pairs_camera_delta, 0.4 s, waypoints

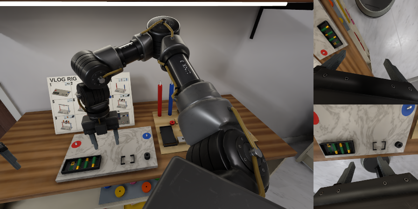R -187 144 531, 2 87 49, 95 -16 26, 64. L -405 189 333, 0 82 57, -52 49 -70, 110. Base. Head -59 35. Camera 571, 0 -82 -58

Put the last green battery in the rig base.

R: position x=+1 y=+0 z=+1 | L: position x=+0 y=+0 z=+0 | base forward=+16 left=-1 turn_left=-4.9
